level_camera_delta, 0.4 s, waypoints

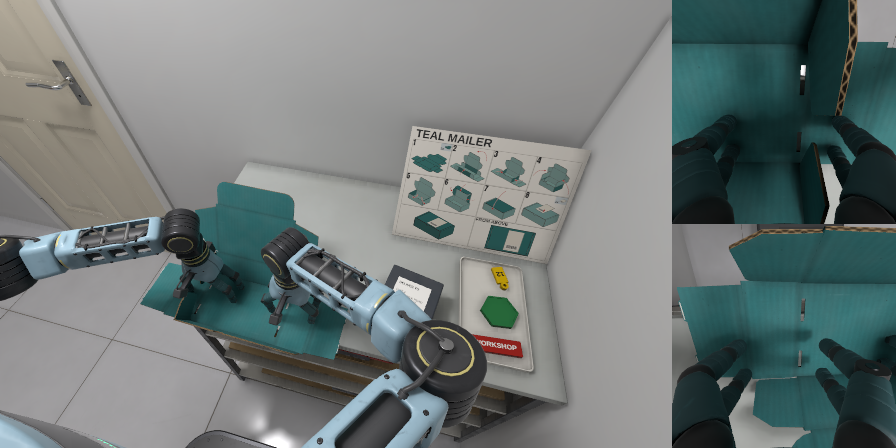R -105 704 334, -6 100 2, -96 -6 26, 75, tips 18 -47 132, 19 45 132, -19 44 132, -19 -45 132. L -306 733 401, 0 100 0, -96 0 27, 99, tips 19 58 131, 19 -57 131, -19 -59 131, -19 58 131. Base. Camera 1548, -1 78 63, 100 1 0

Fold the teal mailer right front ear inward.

R560500470503500513496t500504499i500499500m500499500r500502500 L499508499499500500500t500500500i500500500m500500499 B500501500
